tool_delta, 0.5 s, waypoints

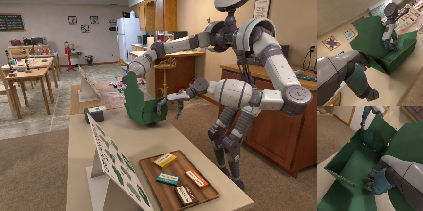R -168 543 1340, -4 100 -2, 30 -1 -95, 0, tips 23 46 153, 31 65 153, 6 61 151. L 50 472 1131, -32 95 2, 95 32 -3, 85, tips 21 -6 153, 29 -113 155, 6 -111 155. Base. Camera 586, -1 35 94, 100 2 0

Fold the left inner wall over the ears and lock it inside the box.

R503502511501501499500t502530487i498484493m500496498 L522496509509483461506t500503500i502496500m500498500
